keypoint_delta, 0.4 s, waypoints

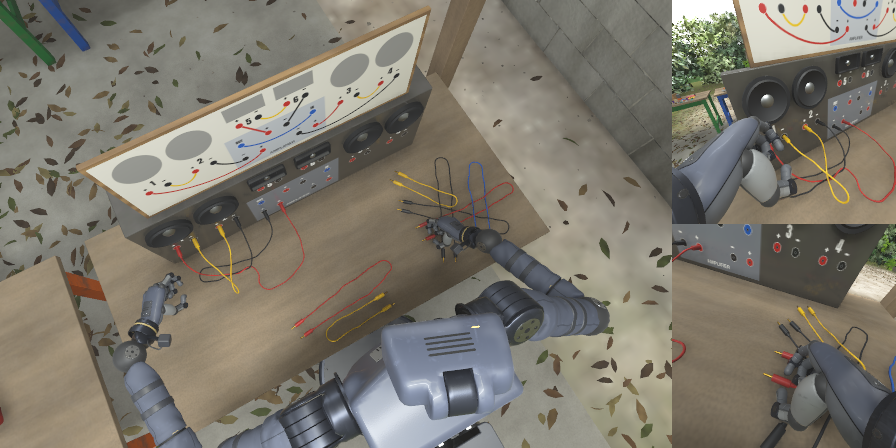R 315 1353 356, -37 91 -17, -42 0 91, 11, tips 17 29 106, 18 65 108, 6 43 74, -10 40 66, -22 40 59. L -422 1150 156, 43 81 40, 26 31 -91, 12, tips 17 -28 106, 17 -66 108, 7 -44 74, -10 -40 66, -21 -39 60. Base. Camera 1355, 0 96 29, 100 0 0

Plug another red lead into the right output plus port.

R500507500502500496499500504t500500501i499500500m500500500r500500500l500500500 L500500500499499504501501496t500500500i500500500m500500500r500500500l501500500 B500500500
